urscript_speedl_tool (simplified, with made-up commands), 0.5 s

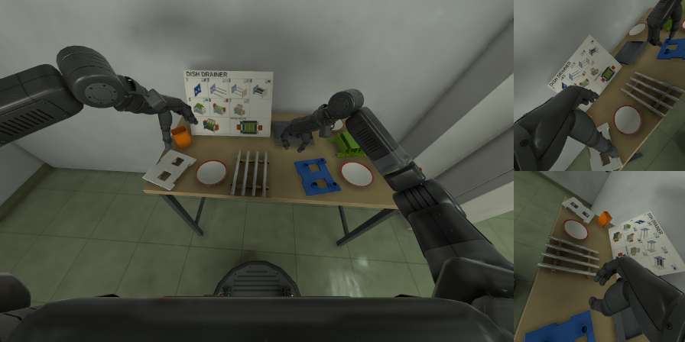R 134 453 441, 1 100 -1, -88 1 47, 30, tips 15 23 124, 24 69 125, 6 69 125, -10 40 66, -21 39 59. L -218 334 384, 1 100 0, -39 0 -92, 96, tips 15 12 123, 21 -106 124, 4 -106 125, -13 -107 122, -28 -104 102. Base. Head 0 52. Camera 629, 0 81 59, 100 0 0

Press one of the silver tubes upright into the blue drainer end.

right: speedl(in_tool([0.049, 0.188, 0.107, 0.00, 0.00, -0.44]), a=5)
right: rq_move(182)
right: set_thumb([0.000, -0.004, 0.002])
right: set_index([0.000, 0.003, 0.002])
right: set_middle([0.000, 0.003, 0.002])
right: set_ring([0.000, 0.000, 0.002])
right: set_little([0.000, 0.000, 0.002])
left: speedl(in_tool([-0.173, 0.053, 0.006, 0.00, -0.01, 0.31]), a=5)
left: rq_move(0)
left: set_thumb([0.000, 0.000, 0.000])
left: set_index([0.000, 0.000, 0.000])
left: set_middle([0.000, 0.000, 0.000])
left: set_ring([0.000, 0.000, 0.000])
left: set_little([0.000, 0.000, 0.000])
set_base([0.000, 0.000, 0.000])
set_head([0.00, 0.00])
